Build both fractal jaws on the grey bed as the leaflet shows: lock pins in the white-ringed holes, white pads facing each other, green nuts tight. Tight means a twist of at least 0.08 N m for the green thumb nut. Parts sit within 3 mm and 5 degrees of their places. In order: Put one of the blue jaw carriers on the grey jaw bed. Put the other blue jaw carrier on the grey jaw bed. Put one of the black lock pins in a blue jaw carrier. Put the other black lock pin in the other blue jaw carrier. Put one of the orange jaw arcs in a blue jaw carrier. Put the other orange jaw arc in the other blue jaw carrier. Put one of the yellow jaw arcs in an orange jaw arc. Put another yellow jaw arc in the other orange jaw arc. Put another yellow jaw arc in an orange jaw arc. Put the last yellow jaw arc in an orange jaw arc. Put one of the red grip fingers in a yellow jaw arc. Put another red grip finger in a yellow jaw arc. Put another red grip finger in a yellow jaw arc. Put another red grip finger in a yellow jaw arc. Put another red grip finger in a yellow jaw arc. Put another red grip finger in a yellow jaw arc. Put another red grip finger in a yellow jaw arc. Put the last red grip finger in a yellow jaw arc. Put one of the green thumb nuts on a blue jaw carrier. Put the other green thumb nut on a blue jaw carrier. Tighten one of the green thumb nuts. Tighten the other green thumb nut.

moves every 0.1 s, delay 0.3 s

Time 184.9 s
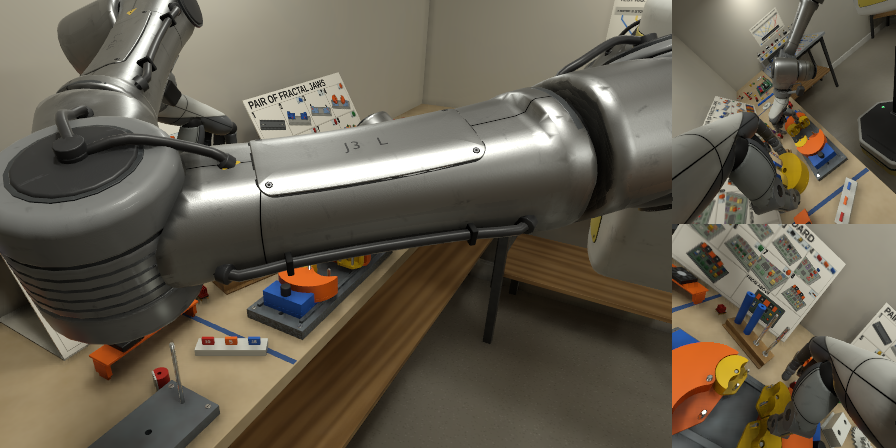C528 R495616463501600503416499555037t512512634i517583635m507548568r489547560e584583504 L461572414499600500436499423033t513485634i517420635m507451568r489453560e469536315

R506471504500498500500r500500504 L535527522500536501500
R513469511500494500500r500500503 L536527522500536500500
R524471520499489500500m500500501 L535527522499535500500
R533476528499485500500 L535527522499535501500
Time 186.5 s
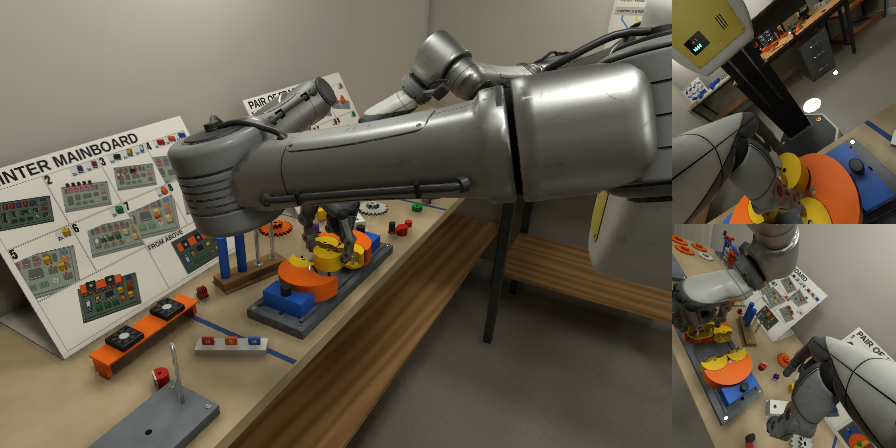C528 R523589488500600500401500511041t512511634i517590635m507547580r489544571e624556529 L499611439499600500414499552033t513485634i516420635m507451568r489453560e475549369

hold
L500499499
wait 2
R500500498 L500499498
R500500497 L499499498t501489499
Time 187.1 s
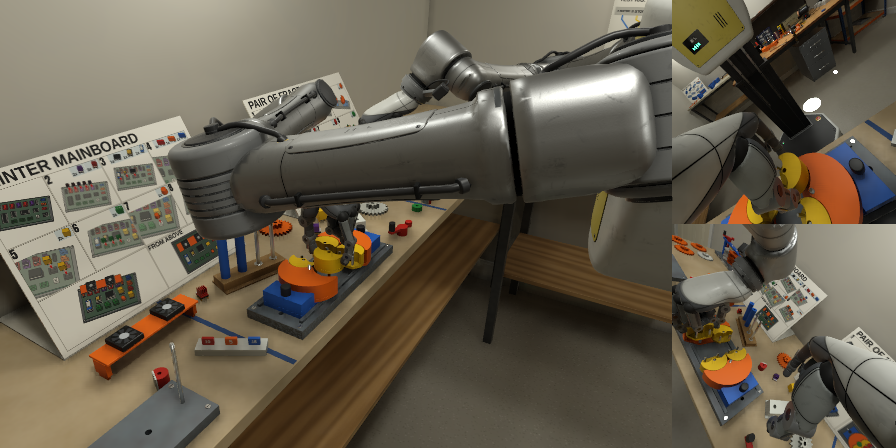C528 R523589488500600500401500511041t512511634i517590635m507547580r489544571e625556529 L499612438498600500414499552033t513485634i516420635m507451568r489453560e475550369

hold
L500499499
R500499499
hold
L501500500498501501500
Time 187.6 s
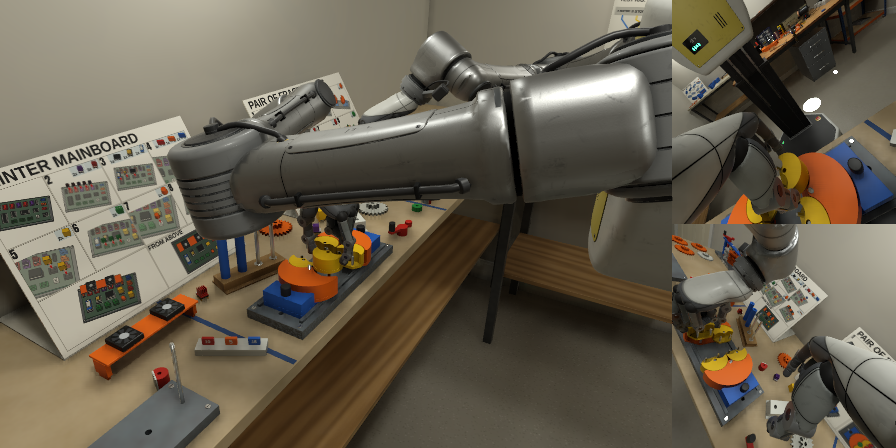C528 R523590488500600500401500511041t512511634i517590635m507547580r489544571e624556529 L499612438498600500414499551033t513485634i516420635m507451568r489453560e475550369

L501501501497502501500t501489499
L501502501497502500500t500489499
L500502500t500489499
Lt500489499
Lt500489499
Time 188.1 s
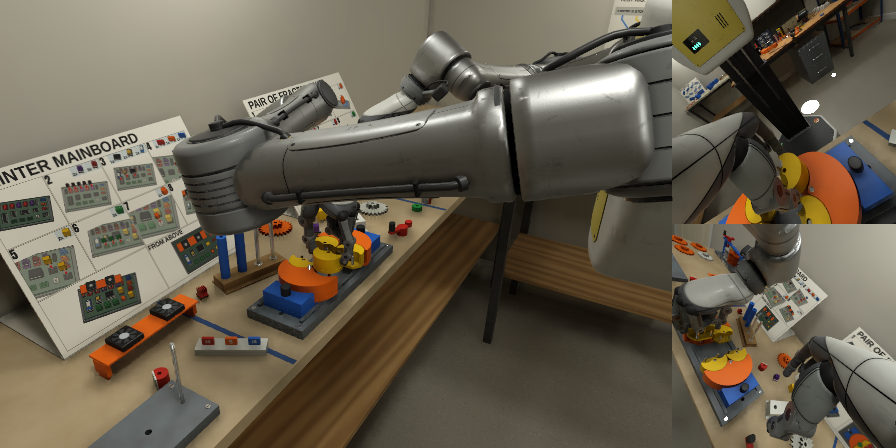C528 R523590488500600500401500511041t512511634i517590635m507547580r489544571e624556529 L499612439498600497415500553033t513485634i516420635m507451568r489453560e476550371

Lt500489499
L501499499t500489499
Lt500489499
L501499499t500489499
L502499498500500501500t500489499
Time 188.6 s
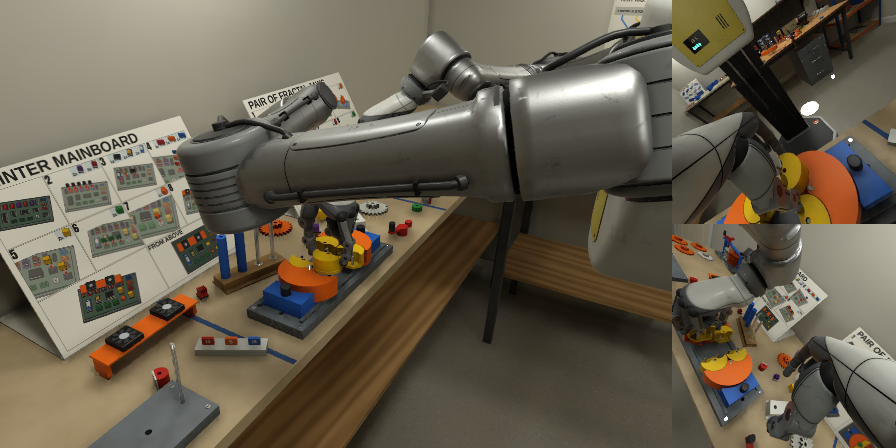C528 R523590488500600500401500511041t512511634i517590635m507547580r489544571e624556529 L499613439498600496415500553033t513485634i516420635m507451568r489453560e476550372

Lt500489499
L501500499t500489499
L500501499t500489499
L500502499t500489499
L500502498t500489499
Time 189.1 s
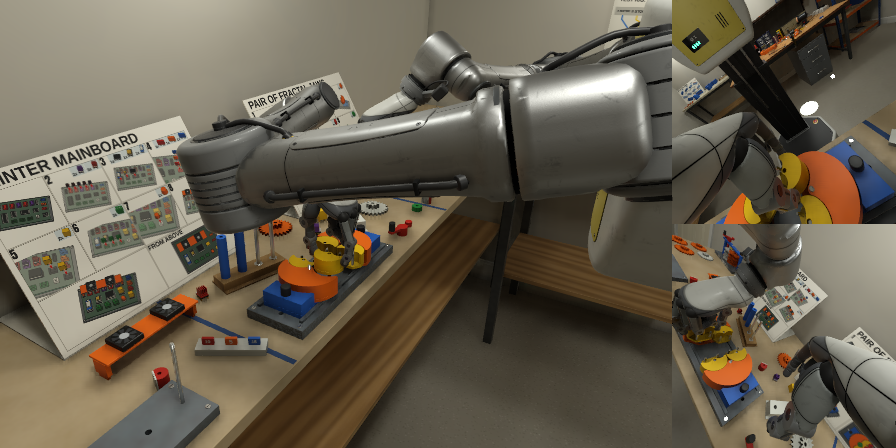C528 R523590488500600500401500511041t512511634i517590635m507547580r489544571e624556529 L499613439497600496415500553033t513485634i516420635m507451568r489453560e476550373

L501502498t500489499
L501502499t499489499
L501502499t499489499
Lt499489499i502510499
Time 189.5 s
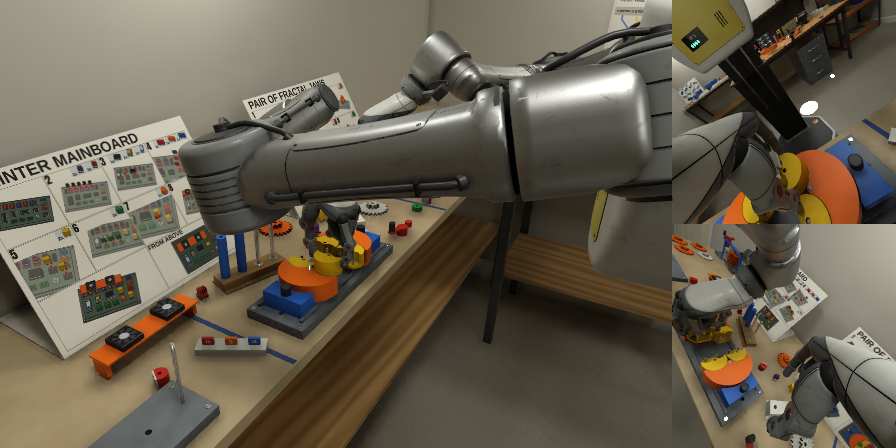C528 R523590488500600500401500511041t512511634i517590635m507547580r489544571e624556529 L499614439497600496415500553033t513485634i516420635m507451568r489453560e477551373

Lt499489499
Lt499489499
Lt499489499
R501499501t500499500i500499500 Lt499489499
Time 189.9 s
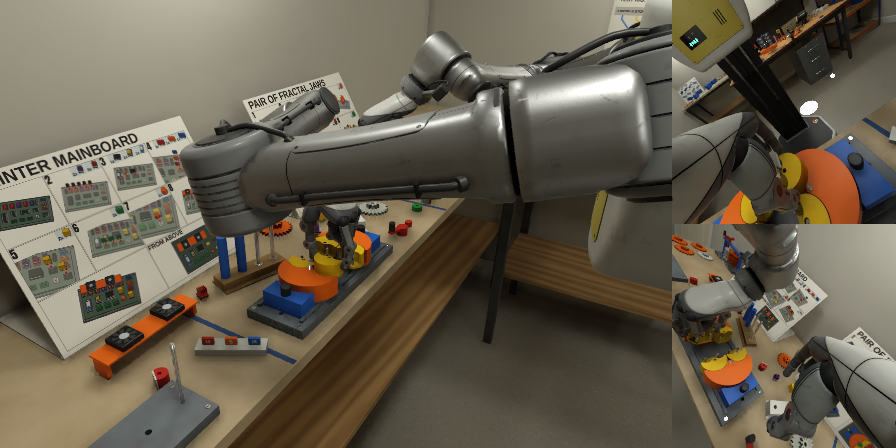C528 R523590488500600500401500511041t512511634i517590635m507547580r489544571e624556529 L499615439497600496415500553033t513485634i516420635m507451568r489453560e477551373

R509502516500501500500t500502500i499495500 L500501499t499489499
R518506535500503500500t501505500i500492500e535484503 L500504499t499489499
R524509547500504500500t501509500i500490500 Lt499489499
R526510552500504500500t501509500i500495500 Lt499491499i500509499
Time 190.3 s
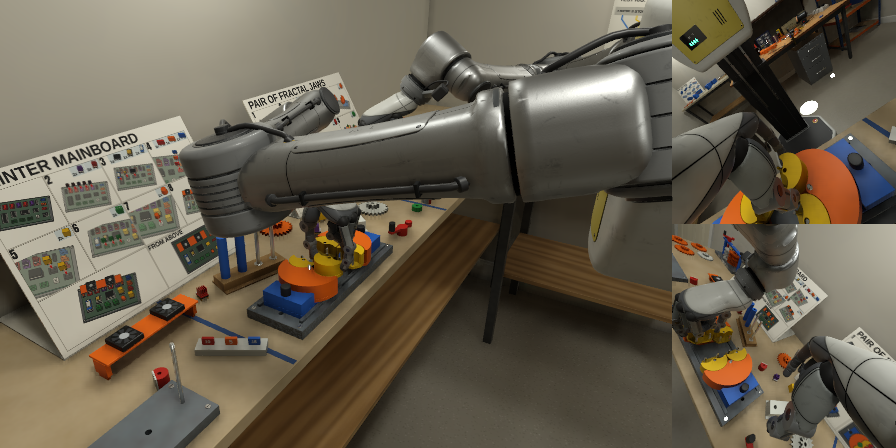C528 R523590488500600500401500511041t512511634i517590635m507547580r489544571e624556529 L499615439497600496415500553033t513485634i517420636m507451568r489453560e477551373

R526510552500504500500t501508500i500495500 Lt500497500i500503500
R525510552500505500500t499498500i500496500 Lt500501500i500499500
R525510552501505500500t500502499i501490499m500500498r500500498
R526510552501505500500t500501500i500499500m500500501r500500501 Lt500501500i500499500
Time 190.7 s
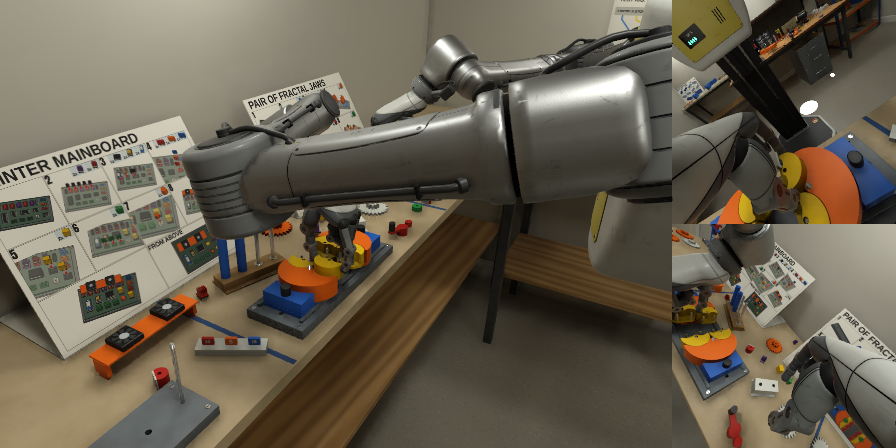C528 R532593506500600500401500516028t513519634i516580636m507547580r489544571e641548529 L499616439497600496415500553033t513485634i517420636m507451568r489453560e477552373

R526510552501504500500t500501500i500501500m500500501r500500501 Lt500501500
R526510552500504500500t500502500i499504500r500500501 Lt500503500i501498500
R526510552500505500500 L500498498t499505500i500493500m500501503r500501503
R526509552501505501500 L500495498i500492500m500501507r500501505
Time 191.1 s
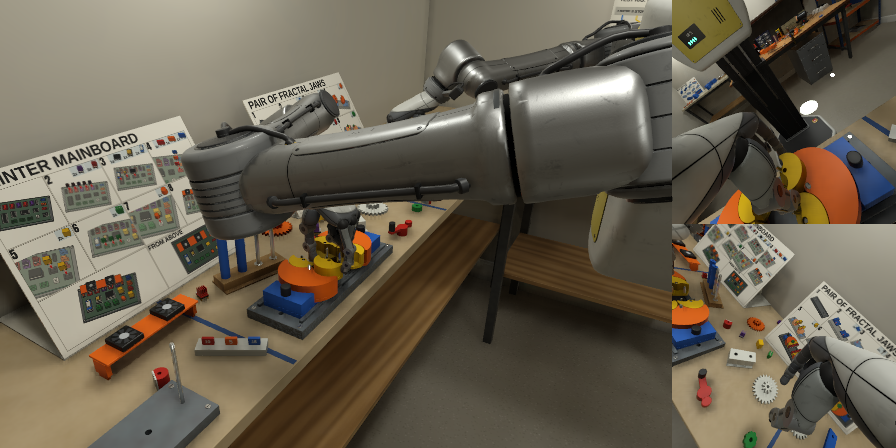C528 R542598529500600500403501522022t514522634i517573635m507547579r489544570e655539528 L499616439497600496415500553036t513487634i517418636m507451568r489453560e477552373

R526510552501505500500 L500489499t500501500m500502508r500501506
R526509552501505500500 L500483498t500498500i499502499m500500509r500503508
R526510552501504500500 L494476493500497500500t501494500i499507499m500500506
R526510551501504500500 L486472486500492500500t501491500i499510500r500501504
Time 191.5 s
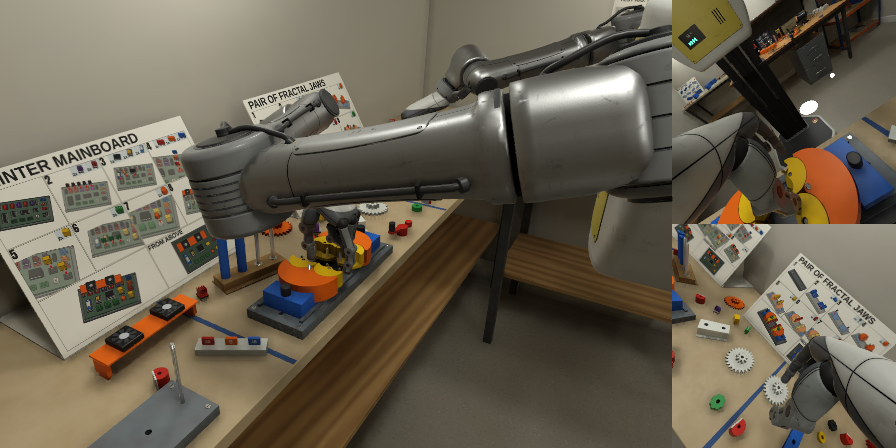C528 R553603551500600499404500528022t514523634i516577635m507547580r489544571e662532526 L499615439497600496415500553043t512491634i517412636m507453571r489454563e477552372

R523515545501504500500 L472481474500485499500t502490500i500510500e486487467
R519521538501504499500 L461494464500480499500t501492500i500505500e486494454
R512524525 L455502458501477499500t501493500i500505500e487497447
R506523513 L454504457501476499500t499502500i500503500
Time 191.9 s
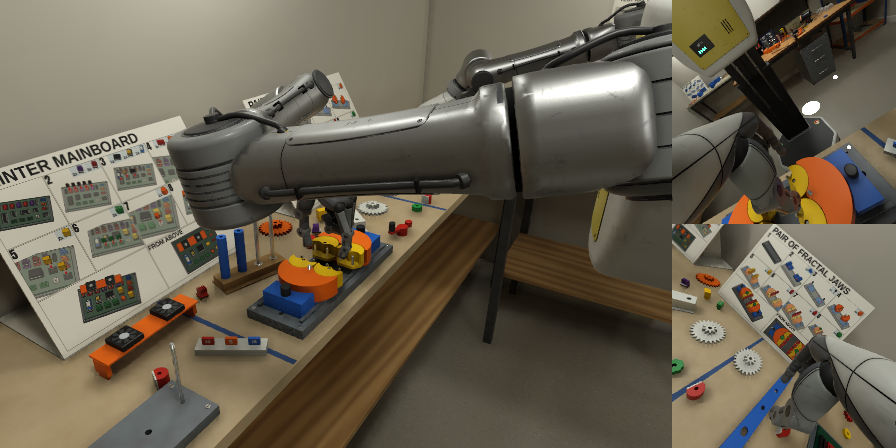C528 R564608574500600499406500534022t514523634i516577635m507547580r489544571e662531526 L496606437497600496413499549035t513486634i516417635m507453580r489457571e474547368

R503518504501501500500 L455504458501476500500t500498500i501509499m500500498r500500498
R502513500 L456504458501476500500t500499500i500501500m500499500r500500499
R501509498 L455504458501476500500t501495500m500500501r500501500
R500505498 L455504458501476500500i500501500m500500501r500500501e502495459
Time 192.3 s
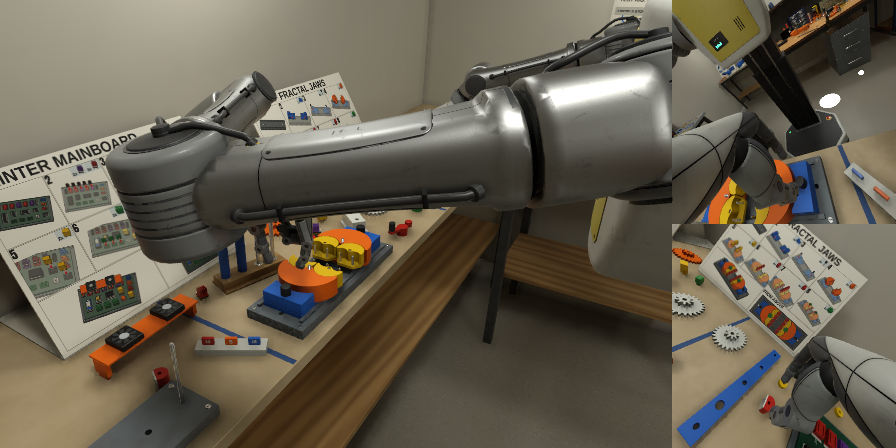C528 R569617586500600499407500537022t514523634i516577635m507547580r489544571e659538526 L479606421499600497402500519023t514478634i516424636m507453580r489456572e468545346

R500503499 L455504458501476501500i500499500
R500502499 L456505459501476501500
L459511461501478501500
L464516466501481501500
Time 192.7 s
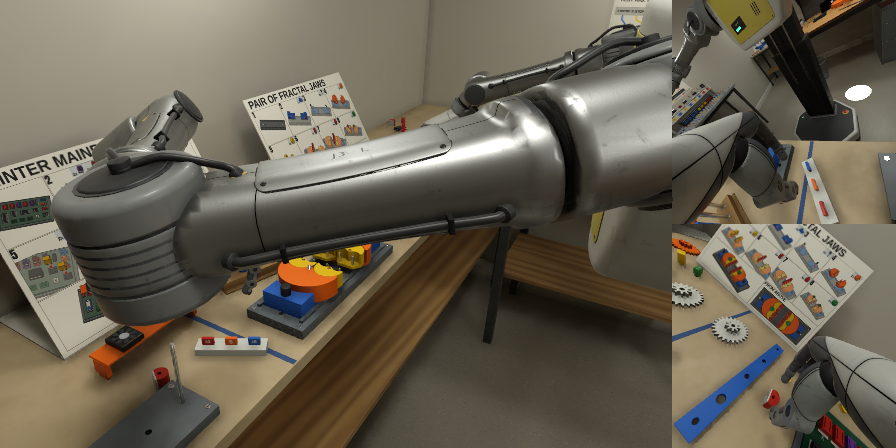C528 R570622586500600500408500538022t514523634i516577635m507547580r489544571e658541526 L462607406501600498401500488020t514476634i516425635m507453580r489457571e468544326

L476521476501487501500
L487522487500493501500e502507499
L496520495
L500514499
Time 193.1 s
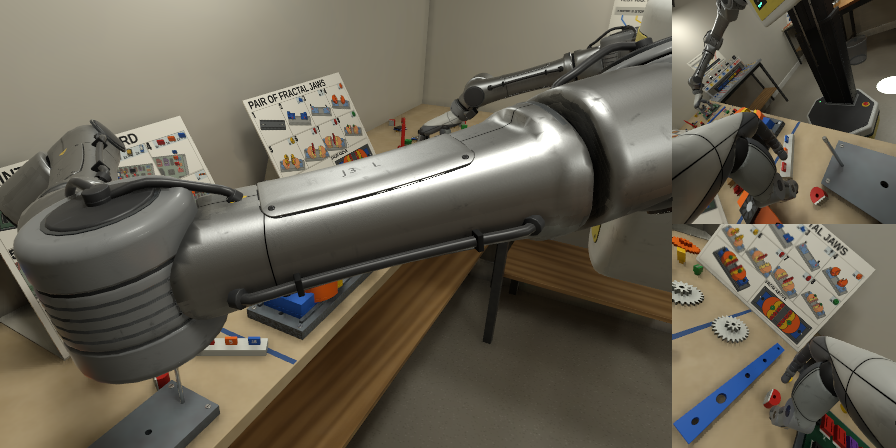C528 R569623586500600500408500538022t514523634i516577635m507547580r489544571e658542526 L443612389501600500411500454019t515474634i517425635m507453580r489456571e471544314

L501509499
L501506499
L501504499
L501503499
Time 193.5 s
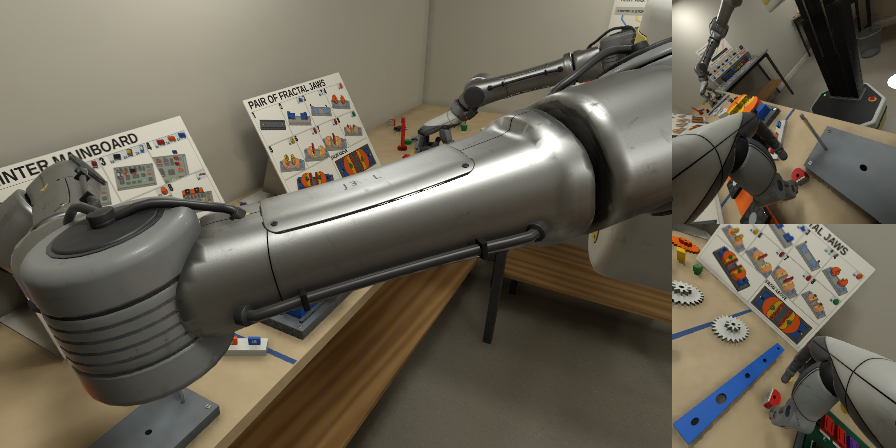C528 R569623586500600500408500538022t514523634i516577635m507547580r489544571e658542526 L439620386500600500414500448019t515474634i517425635m507453580r489456571e471547313

hold
hold
hold
hold
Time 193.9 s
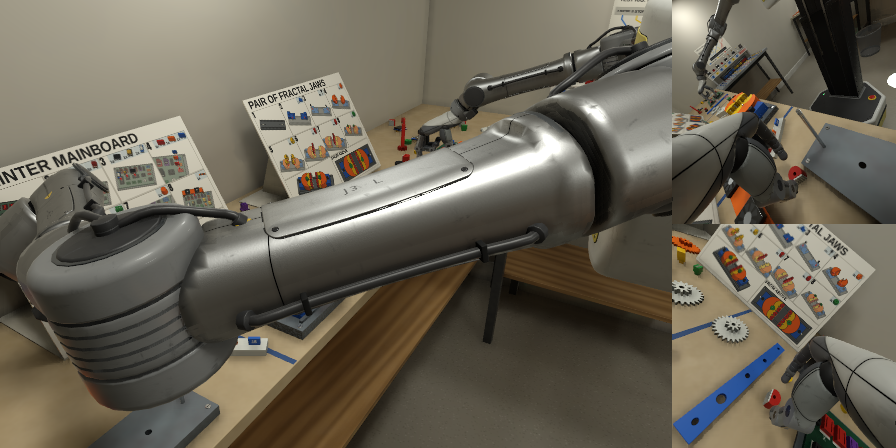C528 R569623586500600500408500538022t514523634i516577635m507547580r489544571e658542526 L439623386500600500414500448019t515474634i517425635m507453580r489456571e472549314

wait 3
R500504499 L501506500501503500500
R500511499500499500500 L501513500501506500500
R500514499 L501515500500505500500
R501511499t500501500i500499500 L500512500t500499500i500502500
R501507498t501504500i500496500e495504501 L501508499t501496500i500505500
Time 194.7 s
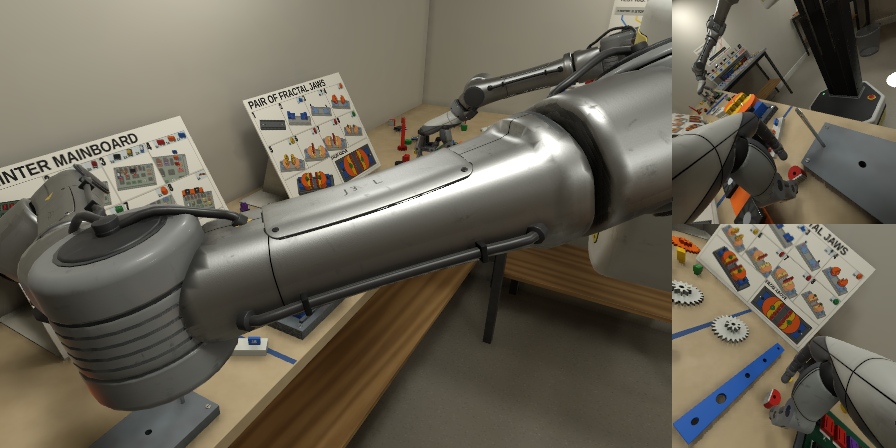C528 R569623586500600500408500538022t514523634i516577635m507547580r489544571e658543526 L439623386500600500414500450019t515474634i517425635m507453580r489456571e472549314

L501503498500500500500
R500499499t501504500i500496500 Lt501496500i500505500
Rt500503500i500496500 L500500499t501496500i500505500
Rt500503500i500496500 Li500505500
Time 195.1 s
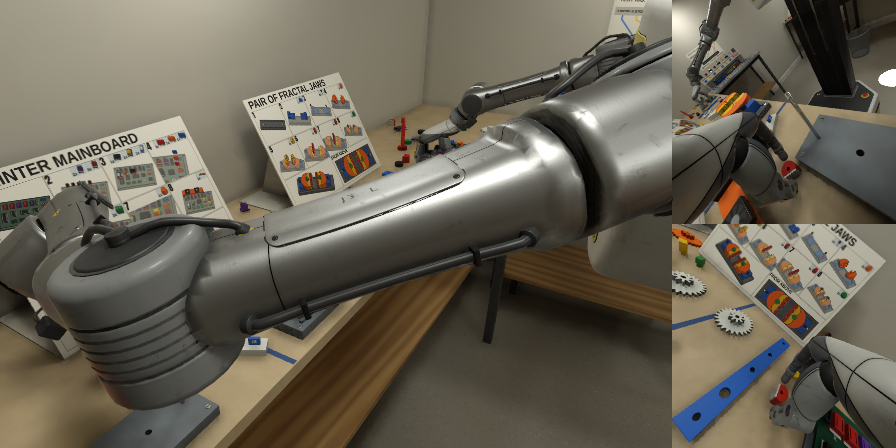C528 R569629586500600500407500537020t514525634i516576635m507547580r489544571e656546526 L439629386500600500411500454017t515473634i517427636m507453580r489456571e472552317

Rt500503500i500496500 Lt500497500i500506500
Rt500503500i500495500 Lt500499500i500502499
Rt500503500i500495500 Lt500495499i501506498m500500499r500500498
Rt500501500i500498500 Lt500492498i501507498m500500496r500500497
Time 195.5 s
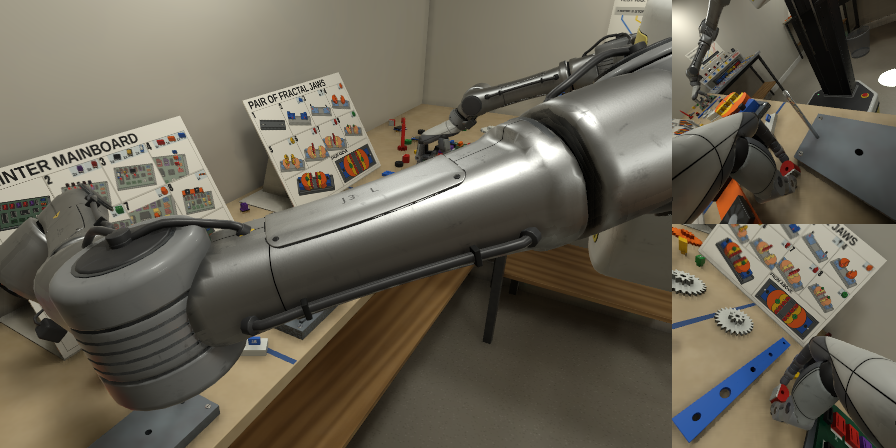C528 R569629586500600500407500537014t515529634i516571635m507547580r489544571e656546526 L439629386500600500411500454009t515468634i517432636m507453580r489456571e472553318

R501498499t500506498i501495498m500500498r500500498 Lt501492498r500500497
R501496499t500508498i501493498m500500496r500500497 L501497499t501491498i501507498m500500497r500500497
R501491499t501509498i501492498r500500497 L501492499t500491498i501508498m500500497r500500497
R500476498t500508498m500500497r500500497 L500479499t500492498m500500497r500500497
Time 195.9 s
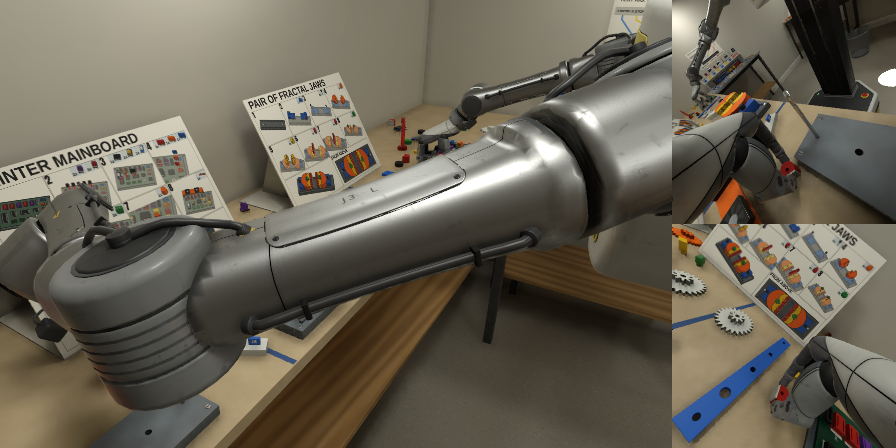C528 R569629586500600500407500537011t515530634i516569636m507547580r489544571e656546526 L439629386500600500411500454008t515468634i517434635m507453578r489456570e472553318

R500461497t500508499m500500497r500500497 L500466499
R497453493t500508499m500500497r500500497 L502458499500498500500t500492498m500500497r500499497e497478492
R493456485t500508498m500500497r500501497 L505456500500495500500e497476490
R484469469500501500500t500508498m500500497r500501497 L509455505500487500500t500492498m500500497r500499497e501477482
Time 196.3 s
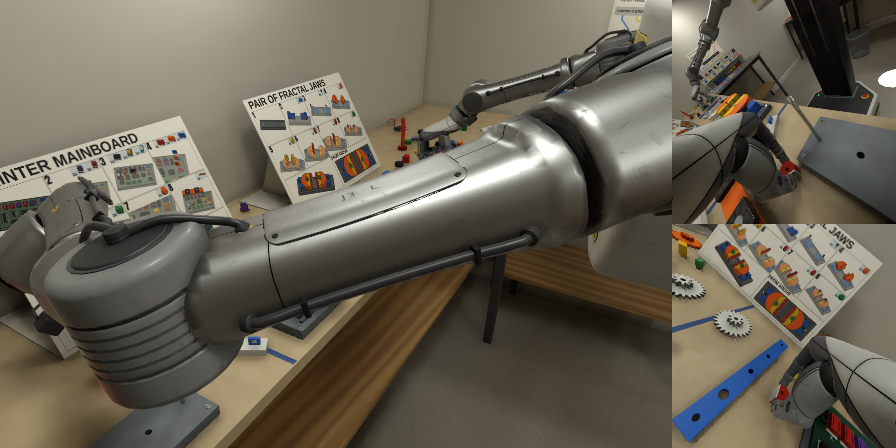C528 R569625586500600500407500537010t515531634i516568636m507547576r489544568e657543526 L439626386500600500411500454008t516467634i517434636m507453574r489456566e472551317

R476484456500502500500 L515456509501478499500e504478475
R471494448500502500500t500508498m500500497r500501498 L519460511501472499500t500492498m500499498r500499499e507478471
R471498446500502501500 L521465512501469499500e509477470
R471499445499502501500 L520470512501471499500
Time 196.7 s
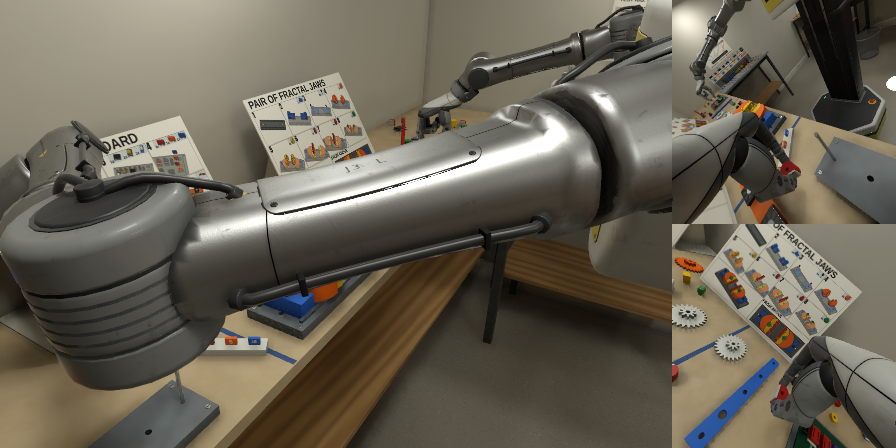C528 R566608580500600500407500538010t515532634i516568636m507547572r489545564e661532526 L441608387499600499416499446008t516467634i517435636m507453571r489455562e471541310

R471499446499502501500t500508498m500501499r500501499 L517476510501476499500
R470498447500502500500 L510486505501486499500
R470498447500502500500 L504495501
R470498446
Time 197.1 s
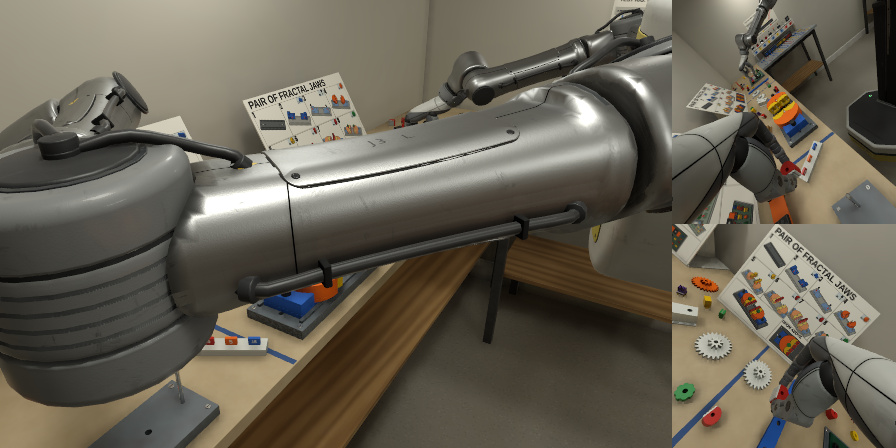C528 R554607558500600501409500541010t515532634i516568636m507547570r489545562e661535526 L449593392500600499445499417008t516467634i517435636m507452569r489454561e475531298

R470498446500502501500 L500500499501500500500
R471498446500502501500
R471498446500502500500
R471498446 Lt500492498m500500499
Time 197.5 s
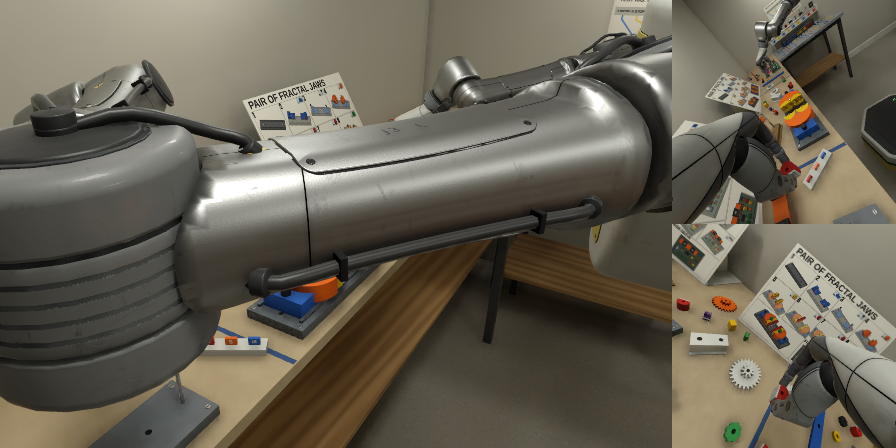C528 R541607536500600501410500544010t515532634i516568636m507548569r489546561e653548527 L451589394500600500456500410008t516467634i517435636m507452569r489454561e476528295

R471498446499502500500 Lt500492498
R471499447e449528492 Lt500492498
R471499447500502500500e445525489 Lt500492498
R471498447t500508498e443524485 Lt500492498
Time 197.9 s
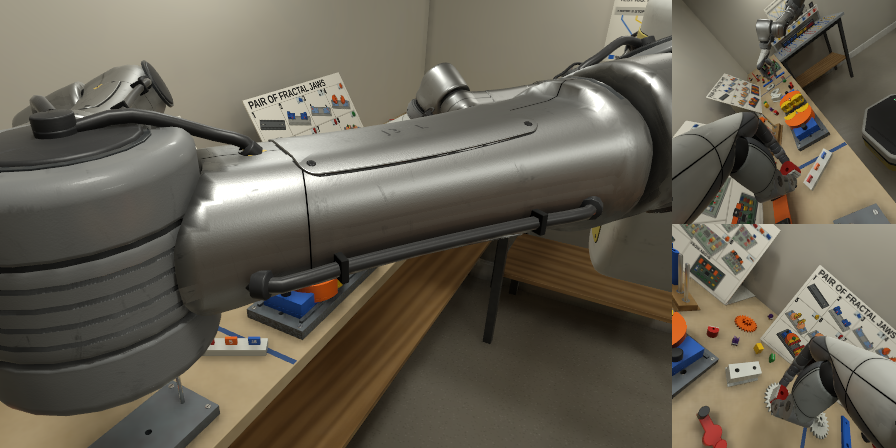C528 R529606514499600501411499546010t515532634i516568636m507548569r489546561e638562526 L451589394500600500456500410008t516467634i517435636m507452569r489454561e476528295

R471498446500502500500t500508498e442522481 Lt500492498
R471498447500502500500t500508498 Lt500492498
R472498448500502500500t500508498 Lt500492498
R473499450t500508498 Lt500492498
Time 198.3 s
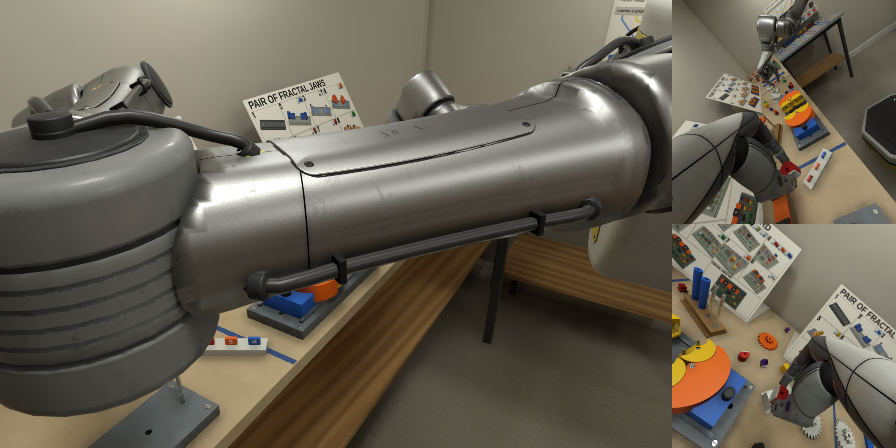C528 R516606492499600501413499549010t515532634i516568636m507548569r489546561e616574521 L451589394500600500456500410008t516467634i517435636m507452568r489454561e476528295

R476501454500501500500t500508498 Lt500492498
R482506465500501501500t500508498e466508477 Lt500492498
R488510476500501501500t500508498e480506484 Lt500492498
R495512488t500508498 Lt500492498
